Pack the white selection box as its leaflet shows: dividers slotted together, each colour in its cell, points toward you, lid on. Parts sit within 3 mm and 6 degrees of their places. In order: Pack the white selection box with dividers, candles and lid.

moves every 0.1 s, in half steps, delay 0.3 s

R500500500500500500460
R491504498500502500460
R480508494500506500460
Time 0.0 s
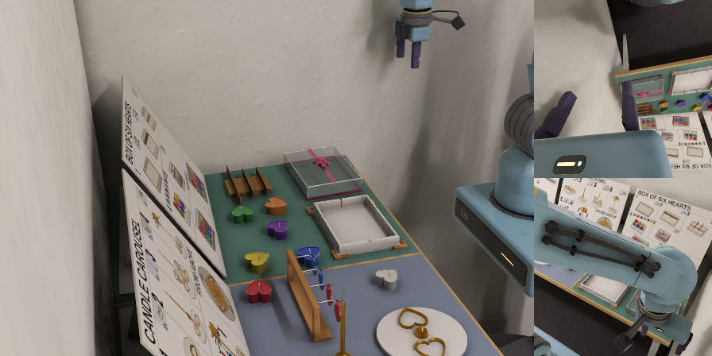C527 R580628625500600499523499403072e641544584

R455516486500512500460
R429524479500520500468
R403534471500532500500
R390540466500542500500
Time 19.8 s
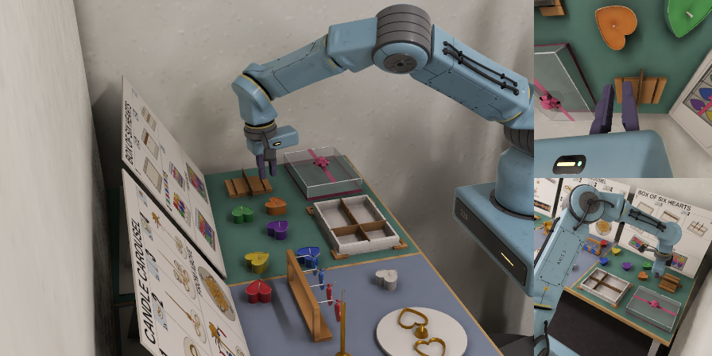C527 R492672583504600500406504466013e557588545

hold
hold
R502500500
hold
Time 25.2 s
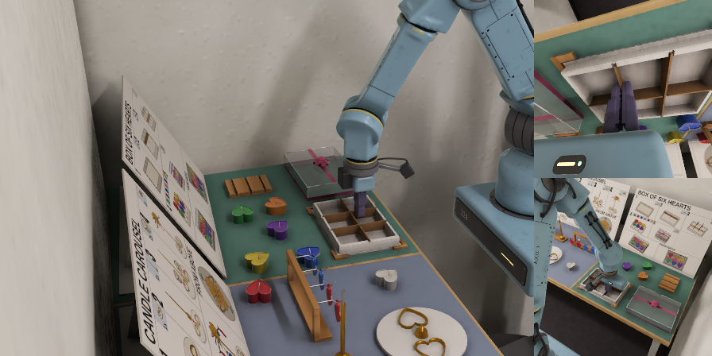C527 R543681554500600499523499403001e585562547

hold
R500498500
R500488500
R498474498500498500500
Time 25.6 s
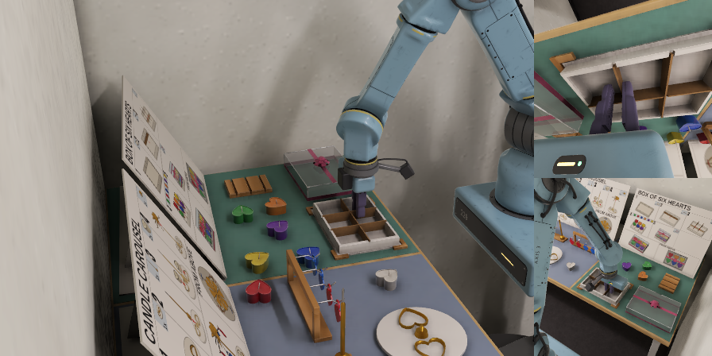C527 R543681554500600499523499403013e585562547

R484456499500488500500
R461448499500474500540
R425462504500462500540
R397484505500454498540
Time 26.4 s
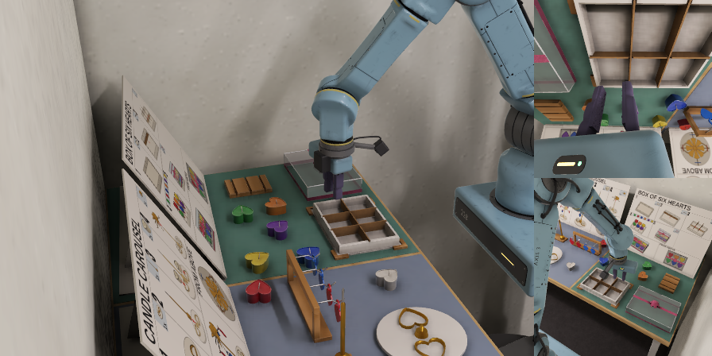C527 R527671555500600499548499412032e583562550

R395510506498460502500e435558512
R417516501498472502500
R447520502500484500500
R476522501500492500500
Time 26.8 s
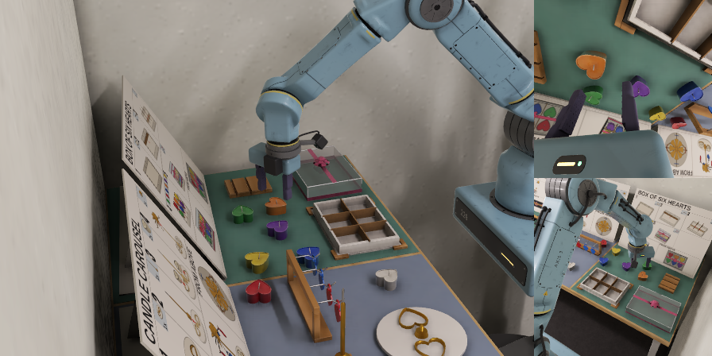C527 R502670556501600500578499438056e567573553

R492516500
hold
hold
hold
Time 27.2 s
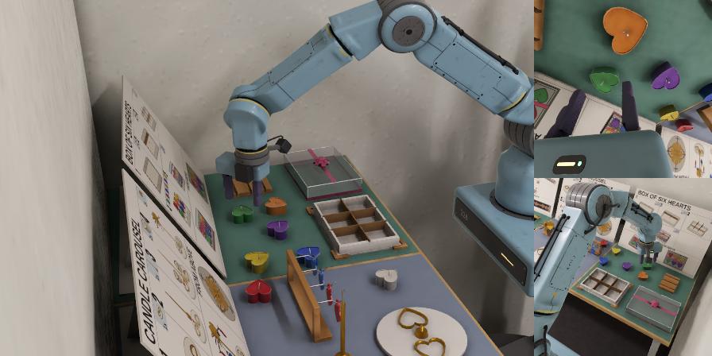C527 R489674556501600500587499450056e558582555

hold
R498510498
R498520498
R498524500
R498518500500498500460
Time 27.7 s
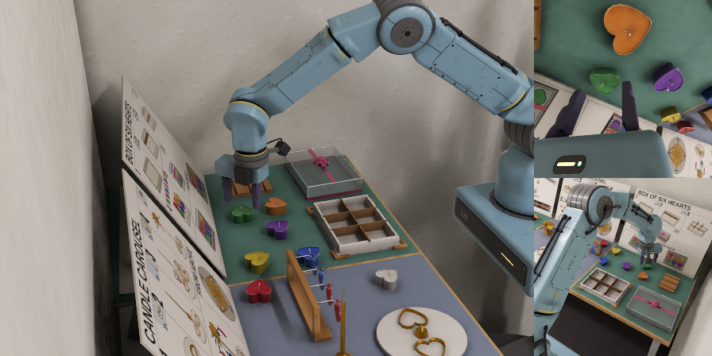C527 R489675556500600499587499450056e558583555

R498512500500498500460
R498504500500500500460
R500500500500500500460
R500500500500500500490
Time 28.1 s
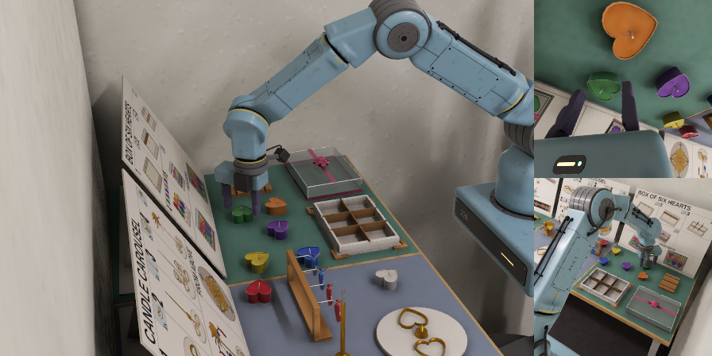C527 R489679556500600499587499450056e556585555

R500500500500500500490
R500496500500500500490
R500486500
R502474500500504500500
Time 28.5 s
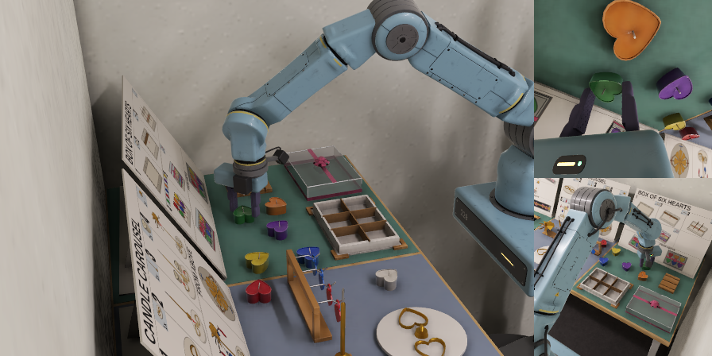C527 R488680556500600499587499451041e556585555

R507454497500518500500
R519444490500534500500
R550450474500552500500
R582468460500568500500
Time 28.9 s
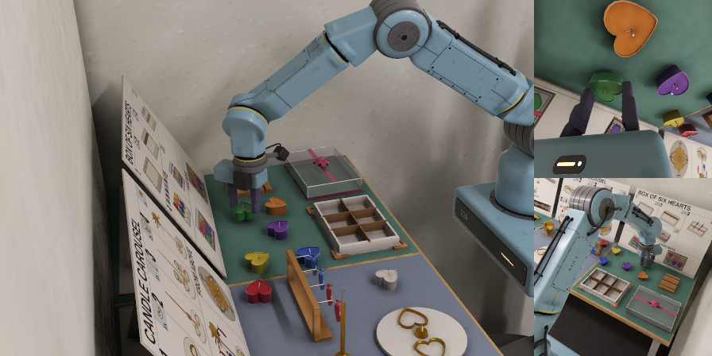C527 R489677556500600499586499450041e557584555

R599484451502578500500
R606494447502586500500e582456436
R608500447500588500500e582464438
R610500447500586500500
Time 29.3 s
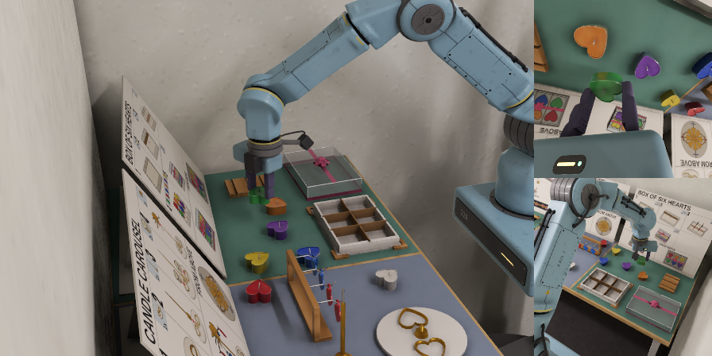C527 R499667551500600499562499422041e568574550

R610498447500580500500
R604500448500572500500
R595510454500560500500
R575518464500542500500
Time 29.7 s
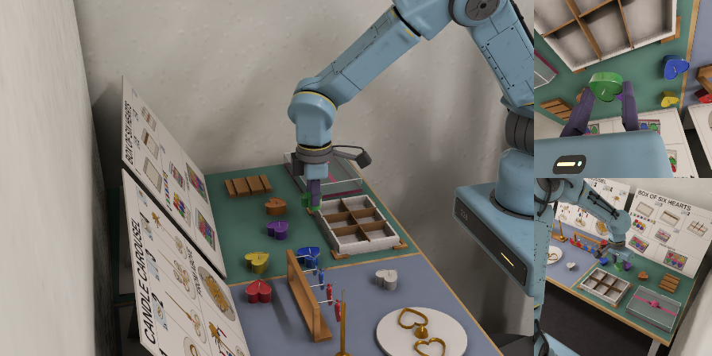C527 R522667540500600499502499400041e586566537

R547524477500524498500
R521522492
R507516497
hold
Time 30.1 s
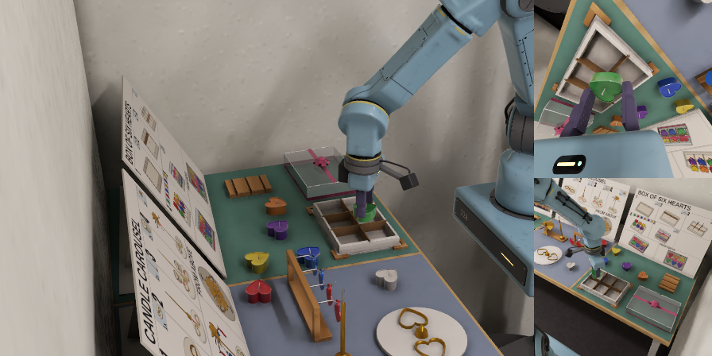C527 R543669530499600499459499409041e601561530

hold
R498500500
hold
hold
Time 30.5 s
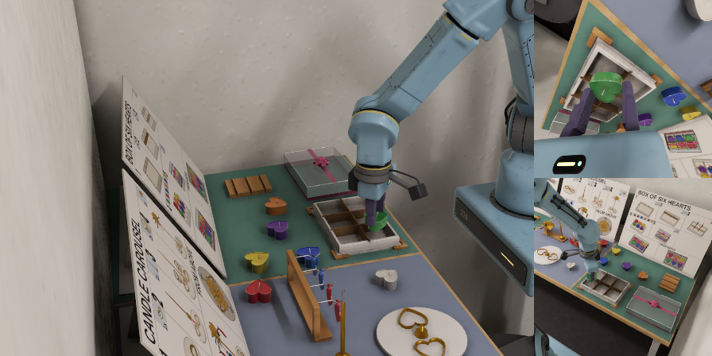C527 R546672529500600499455499410041e601562528

hold
R502508502
R504516501
R502522502
R502526502
R500524502
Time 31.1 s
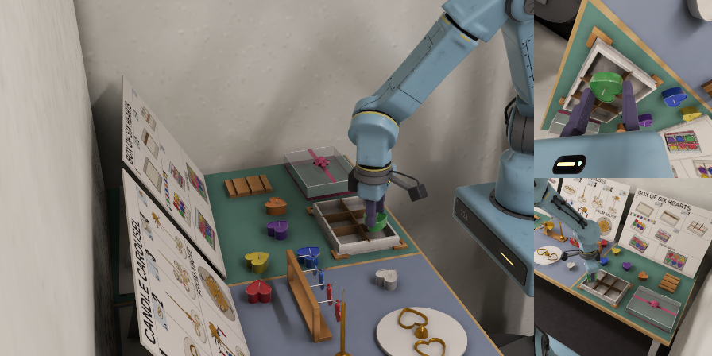C527 R546673529500600499456499410041e600562528

R500516500500498500510
R500508500500498500508
hold
hold
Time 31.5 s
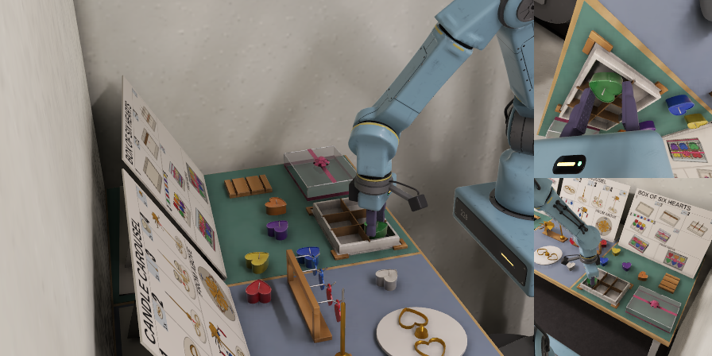C527 R546678530500600499456499410041e597565527

hold
hold
R500488498
R497472496500498500500
R497446494500486502500
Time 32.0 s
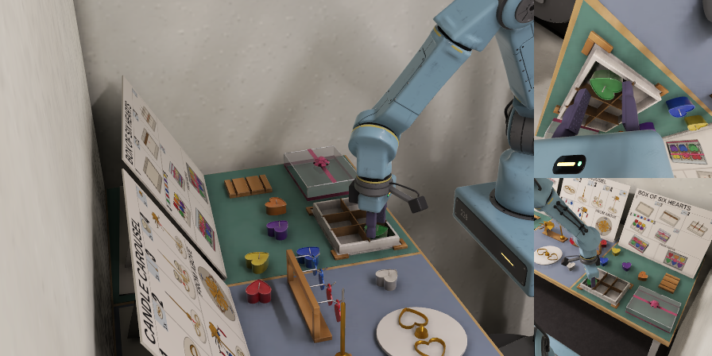C527 R546678530500600499456499410049e597565527

R490428490500468500507
R463434468500448500500e511488514
R430458444502434500500
R413482427502428500500
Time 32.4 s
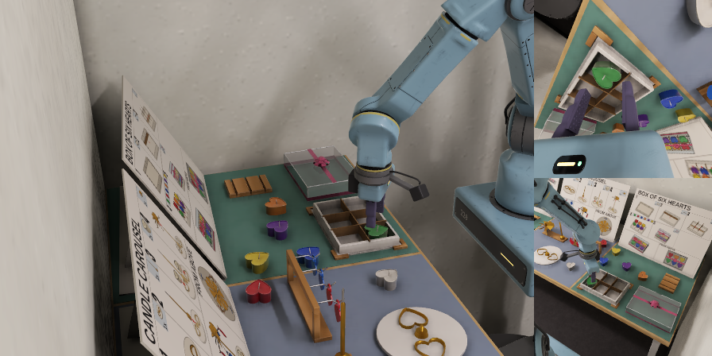C527 R545670529500600499463499407049e600562529

R409496426500426498500
R406502422498424498500
R406506420498424500500
R408504422498430500500
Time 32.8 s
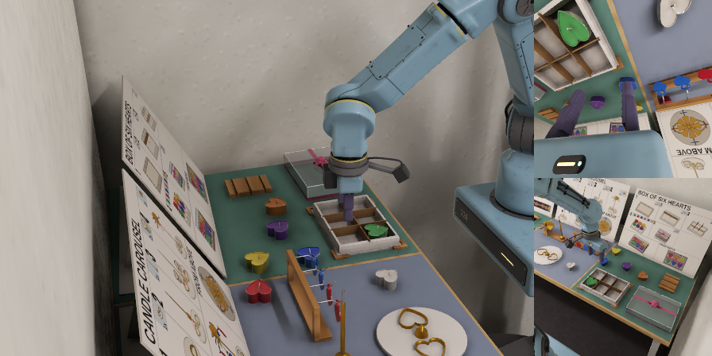C527 R531661516500600500512500401056e597563529

R408506422500436500500
R420516434500450500500e434578476
R435528445498462500500e445576478
R456546463498478500500
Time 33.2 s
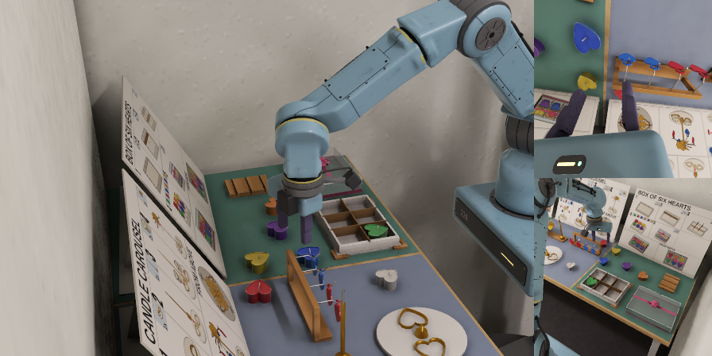C527 R510661499501600500562499422056e581576526

R478556482
R493552493
R498536498
R500518500
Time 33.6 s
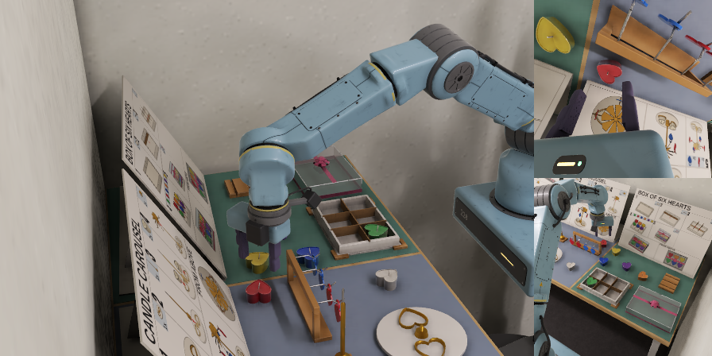C527 R498668489501600500579499439056e569591521

R500506500
hold
hold
hold
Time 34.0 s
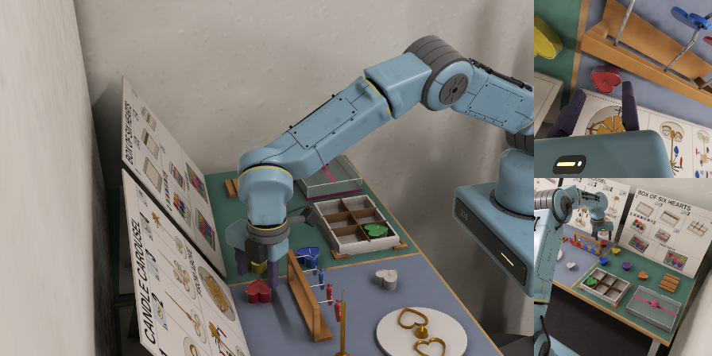C527 R498675488501600499579499438056e566596520

R502512500500504500500
R502522498500508500500
R500524498
R498516500498502500460
R498510502500502500460
R500504502500500500460
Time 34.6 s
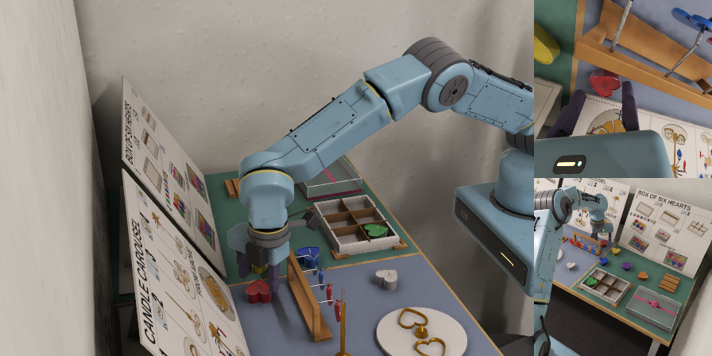C527 R498677488501600499577499436056e566597519

R500500500500500500460
R500500500500500500490
R500502500500500500490
R500498500500500500490
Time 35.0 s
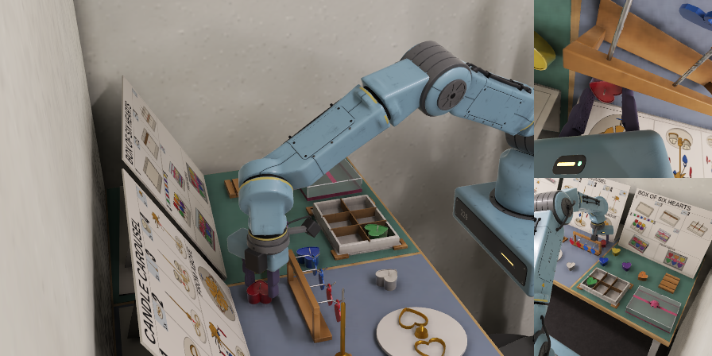C527 R498680489501600499576499435042e566597519

R500488500
R500472500500502500500
R500448500500512500500
R500428502500526500500
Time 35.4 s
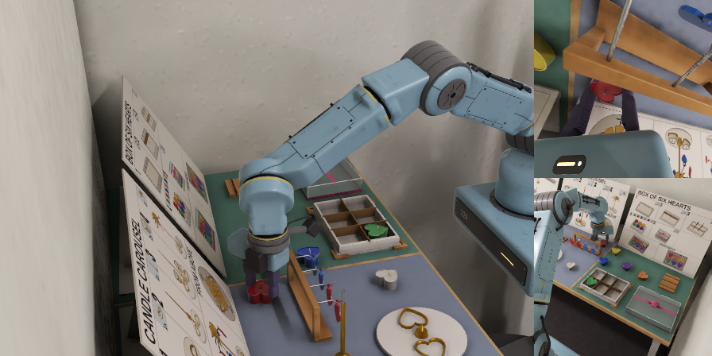C527 R498679489501600499576499435041e566597519

R513414514500550500500
R530416529500570500500
R550444552500574500500
R568476571502574500500e571430507
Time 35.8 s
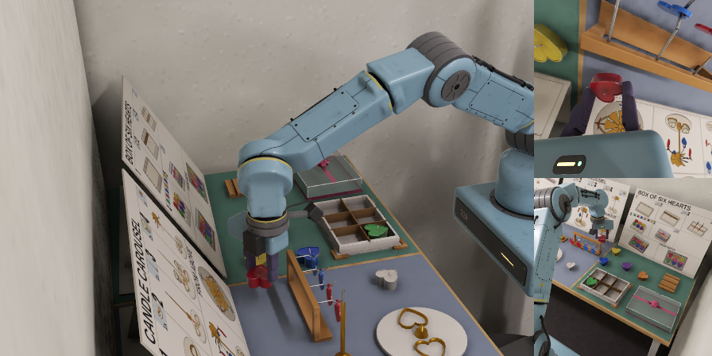C527 R498669489500600499569499428041e568593520

R579494583502574500500e573434509
R584496588500576500500e574438513
R584498590500572498500
R581502586502562498500
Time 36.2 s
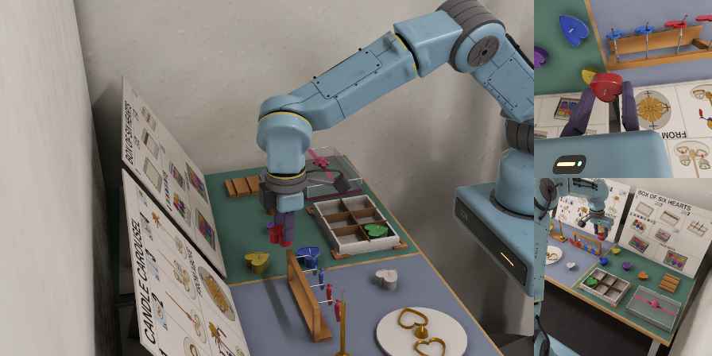C527 R508657499500600499522499403041e580579522

R569516575502548500500
R554530557502534500500
R531548533502518498500
R515558515500506500500
